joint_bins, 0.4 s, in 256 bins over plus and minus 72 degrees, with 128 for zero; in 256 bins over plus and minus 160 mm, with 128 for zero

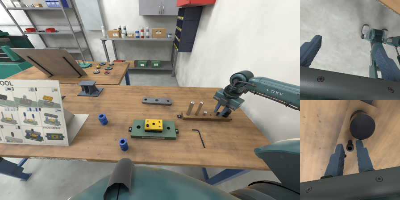R joints 64 83 -71 99 -94 84 -93, 395 -477 55, 0 0 -100, -95 -32 0, 22. L joints 102 101 -94 134 -87 97 -146, 272 389 134, 0 0 -100, 0 -100 0, 97. Torso joints 419. Base. Head -13 41. Camera 111 -18 475, 73 -16 -66, -22 -98 0

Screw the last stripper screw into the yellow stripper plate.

128 128 128 128 128 128 128 0 128 128 128 128 128 128 128 225 128 128 128 128 128 128
